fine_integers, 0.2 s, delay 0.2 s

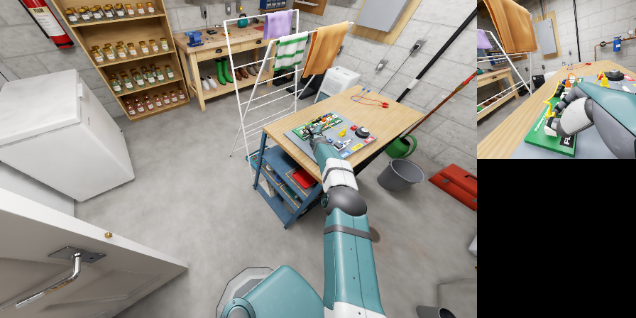R 684 629 58, 9 81 -59, 99 -4 10, 0, tips 19 38 123, 17 58 124, 6 45 62. Base. Head 58 52. Camera -22 234 684, 33 52 -79, 85 -53 0
68441,62891,5794,-16751,-16967,-9565,0,1926,3775,12299,1651,5845,12436,615,4495,6243,0,0,0,10127,9076

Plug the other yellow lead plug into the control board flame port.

68545,63008,5951,-16882,-16988,-9338,5,1965,6896,10719,2304,2608,10602,611,4496,6231,-1,0,2,10103,9070
